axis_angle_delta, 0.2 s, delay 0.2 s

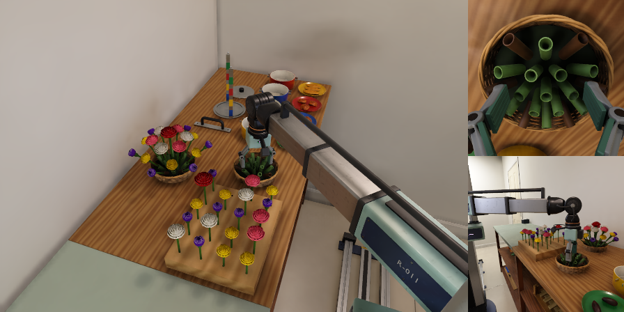R 606 552 12, 0 0 -100, -52 85 0, 83. Camera -258 335 773, 73 25 -64, 33 -94 1

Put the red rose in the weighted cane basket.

position: 0.0 0.0 1.6; gripper: 8.0
